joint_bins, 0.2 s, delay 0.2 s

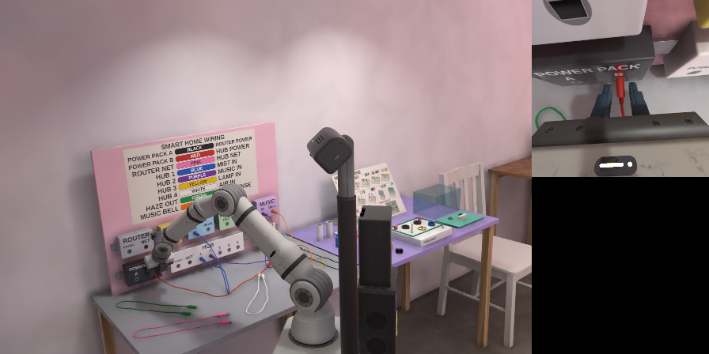R joints 14 41 86 -42 23 60, 755 -237 831, 47 -39 -79, -63 -77 0, 26. Torso joints 361. Base. Camera -231 1455 1691, 27 -93 -25, -96 -26 -6

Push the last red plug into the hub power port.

130 107 150 125 139 147 45 128 128 128 128
